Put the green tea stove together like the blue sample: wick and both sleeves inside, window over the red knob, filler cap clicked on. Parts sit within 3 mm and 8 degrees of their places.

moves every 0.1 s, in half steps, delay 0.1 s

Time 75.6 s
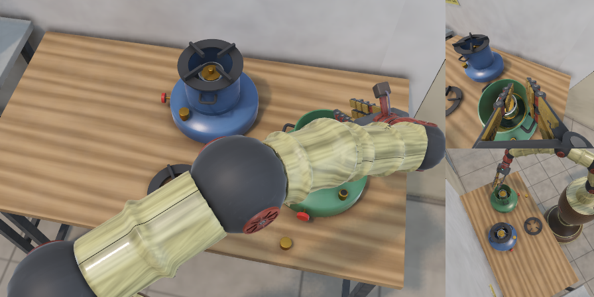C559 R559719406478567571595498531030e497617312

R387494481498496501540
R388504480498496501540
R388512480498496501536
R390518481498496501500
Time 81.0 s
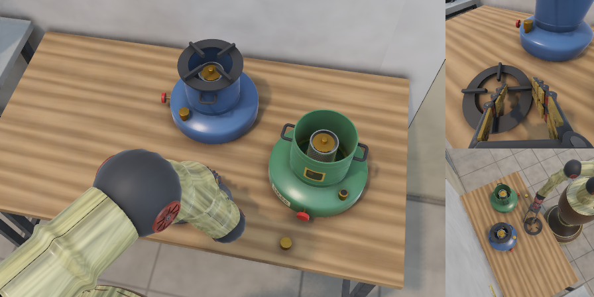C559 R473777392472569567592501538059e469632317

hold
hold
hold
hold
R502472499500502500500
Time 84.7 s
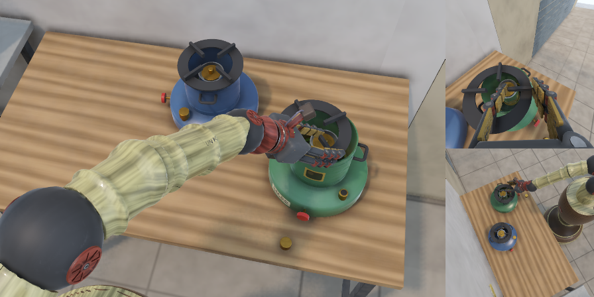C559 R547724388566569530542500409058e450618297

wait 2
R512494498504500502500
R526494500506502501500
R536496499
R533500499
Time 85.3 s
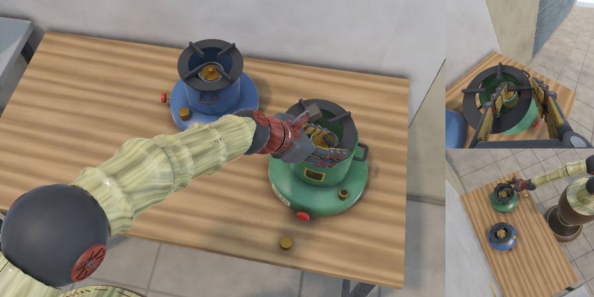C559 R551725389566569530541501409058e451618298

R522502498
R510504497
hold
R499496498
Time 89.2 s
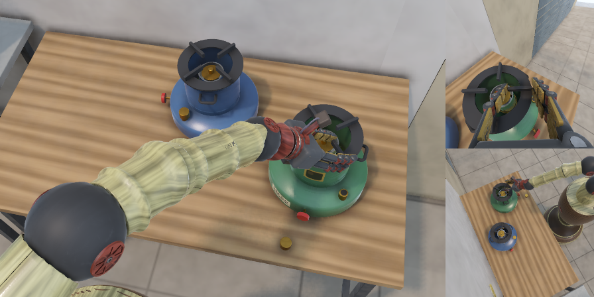C559 R555730389566569530541501409058e455623301

hold
hold
hold
hold
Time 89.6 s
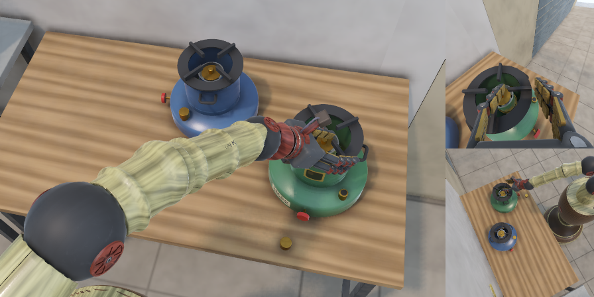C559 R555730389566569531541501409076e455623301

R499498498
hold
hold
R499474498
R497452497500498500500
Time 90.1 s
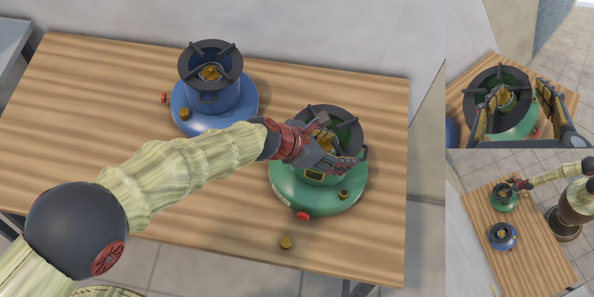C559 R555730389566569531541501409076e455623301

R494440492500496500500
R486450480498494501482
R471474461498490501500
R456502443497484505500
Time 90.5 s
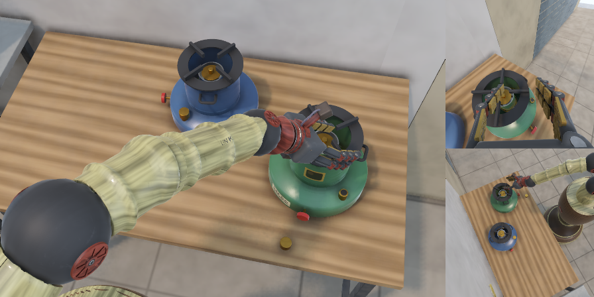C559 R553720387565569533545501410076e453615298

R448530429493476513500
R446540430489472519500
R451552437485470520500
R455558441485470517500
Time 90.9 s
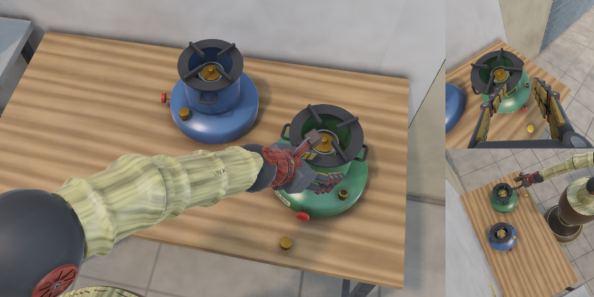C559 R542726373552576539559501419061e450606291

R457564440489468512500
R454566440497466505500
R458560444506468498500
R464556455511472491500
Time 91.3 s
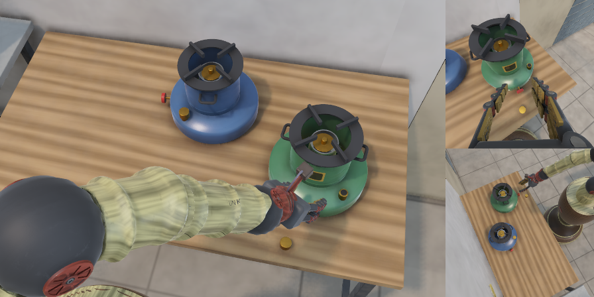C559 R533741360537580547578501437058e453604289

R467562462514472489500
R467574462517472489500e514568486
R472580466515474490500e556548506
R480580470512478493500e581540517
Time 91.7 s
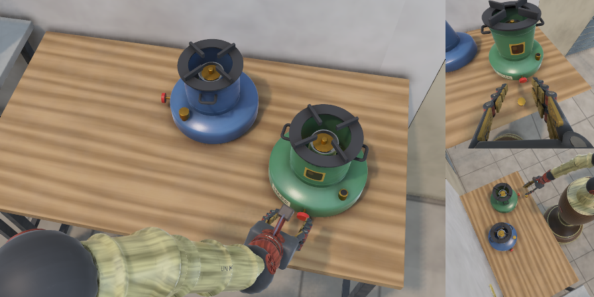C559 R527753353533572561588500452058e451616285

R488568479507484497500e578536517
R493550488503490500500e563528514
R495526494500496500500e537516511
Re515506506
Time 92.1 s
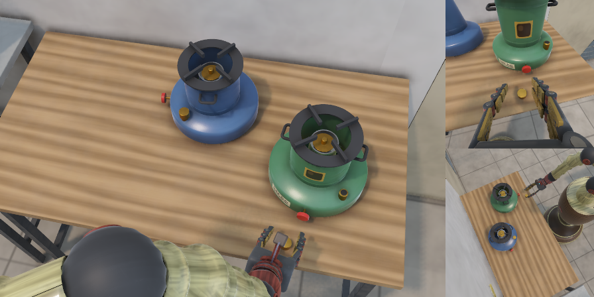C559 R525767350527569568593501462058e467623288

R496498498
hold
hold
hold
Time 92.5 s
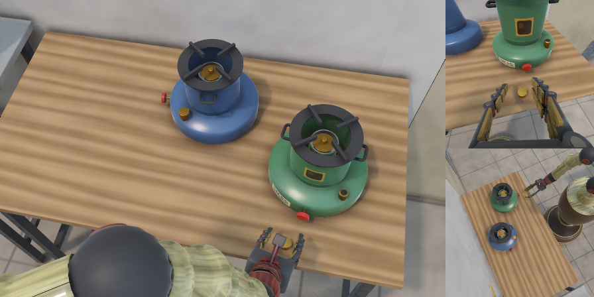C559 R525767350528569567592500462058e468623288

hold
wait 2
R504514502500500500487e523512510
R509530505e542524517
R509540505e550530521
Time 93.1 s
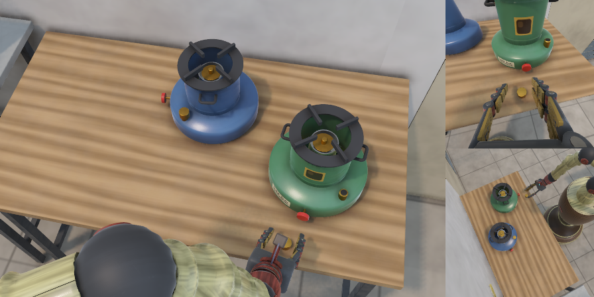C559 R525769350527569567592500462058e470624289

R508536504e545528518
R502528499
R499518498
R497506500
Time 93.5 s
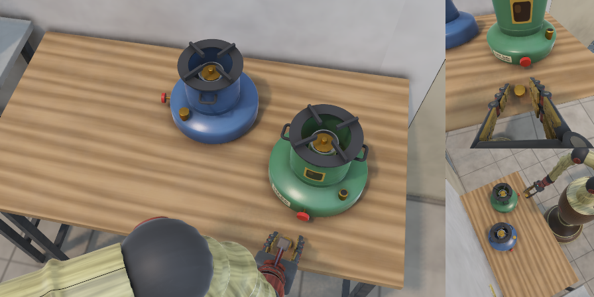C559 R527777351527569567592501462045e479629292

hold
hold
R499496498500500500474
hold
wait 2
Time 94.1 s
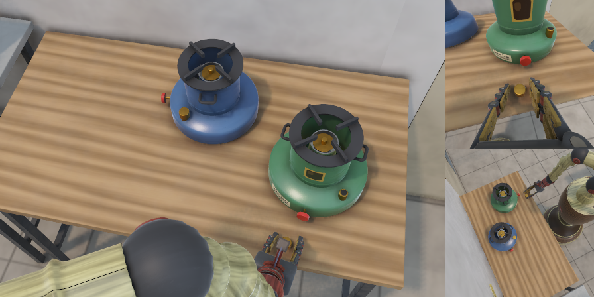C559 R527778351527569567592501462045e479631293

hold
hold
hold
hold
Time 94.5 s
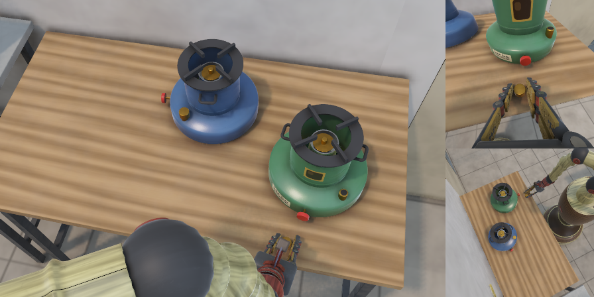C559 R527778351527569567592501462029e479631293

hold
hold
hold
hold
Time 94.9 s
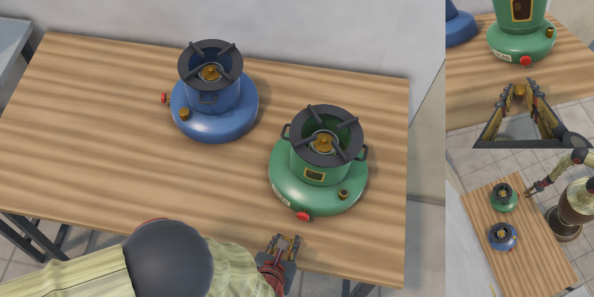C559 R527778351527569567592501462027e479631293

hold
hold
R500474500500498500500
R504448502500494500500
R522420508502484499500
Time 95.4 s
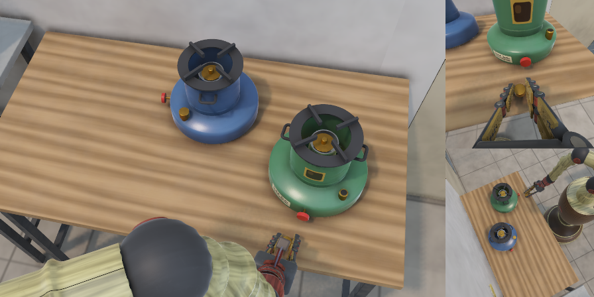C559 R527775351527569568593501463027e479629292

R539410517502476499500
R565416527500470500500
R582432534500468500500
R595450538501466502500
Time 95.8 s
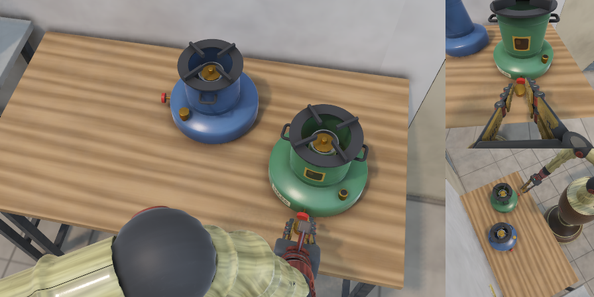C559 R537759355516569571598500479027e481618291

R597466540500468500500
R593482538500472500500
R582492534502478499500
R559502525502486499500
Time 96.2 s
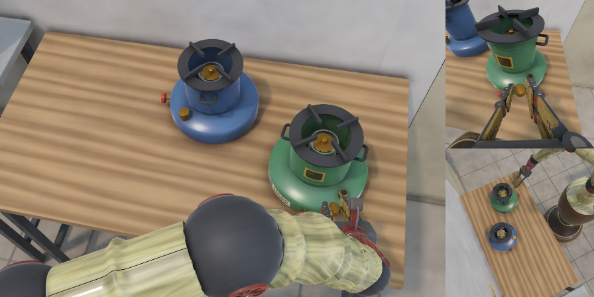C559 R557754364498569572600501501027e497620295

R537506514
R515502506500498497500
hold
hold
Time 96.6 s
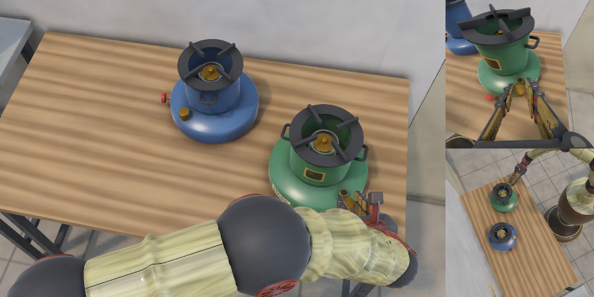C559 R564755367495569572600501506027e505625297

Re518498506
hold
hold
R497496500
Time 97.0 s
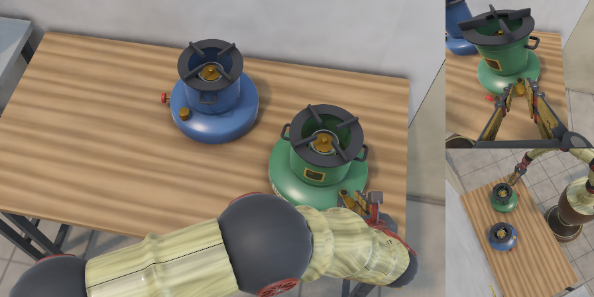C559 R564755367495569572600500506027e506624297

hold
hold
hold
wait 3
R497496513
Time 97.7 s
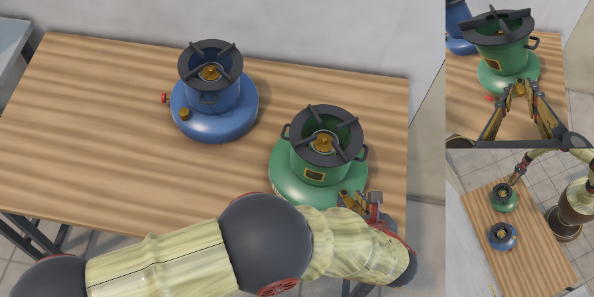C559 R564755367495569572600500506027e506624297

R497496528
R496498537
R496498534
R496500524
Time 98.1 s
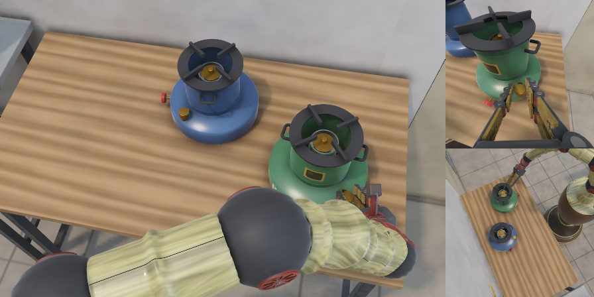C559 R564755372495569572600501506027e506625300

R497500515
R498498507
R498496501
hold
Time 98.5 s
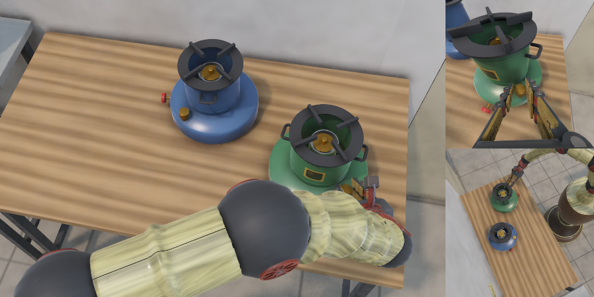C559 R564756376495569572600500506027e506626302

hold
R497498500
R496502501
R496504501
R497506503
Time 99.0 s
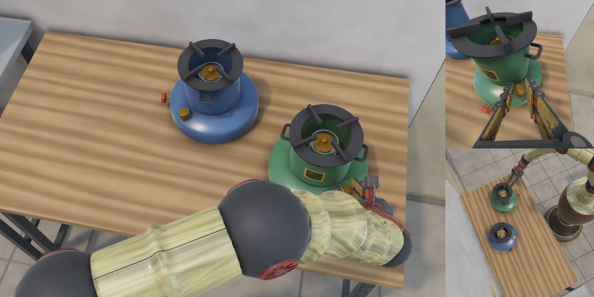C559 R564756376495569572600500506027e506626302

R498506501
R497506500
R496506498
R497508500
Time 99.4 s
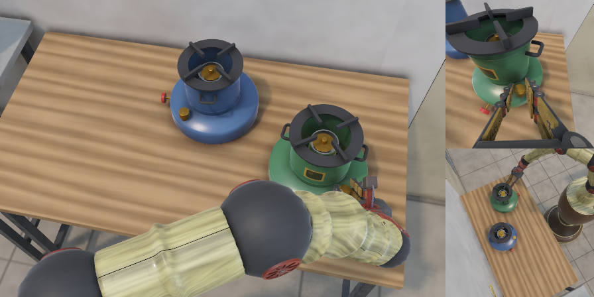C559 R563758376495569572600500506027e506628303

R497508500
R499506498
R499510498500502500500
R499514498
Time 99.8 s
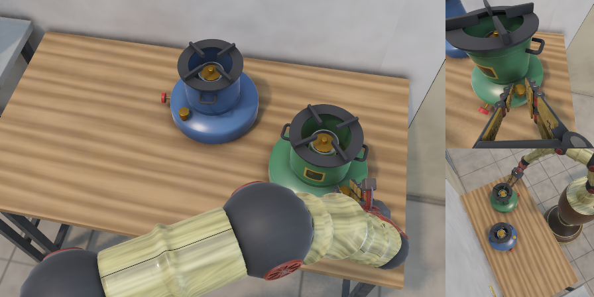C559 R563760376495568573600500506027e507629303

R497514500
R500498500500500500500
R497498500
hold
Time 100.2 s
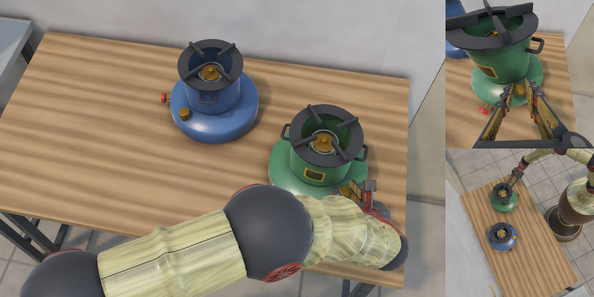C559 R563760376495568573600501506027e508630303

hold
hold
hold
R497492500499500498500
R497488500
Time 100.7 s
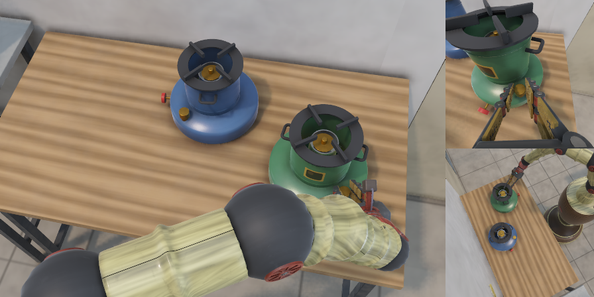C559 R563760376495568573600501506027e507629303

hold
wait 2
R499490498
R499494498500500500518
hold
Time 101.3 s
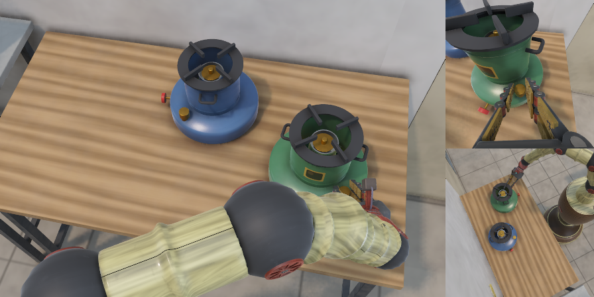C559 R563760376495569572600501506027e507629303

hold
hold
hold
hold
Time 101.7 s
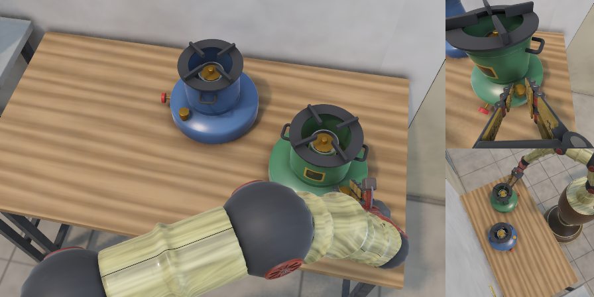C559 R563760376495569572600501506029e507629303

hold
hold
hold
hold
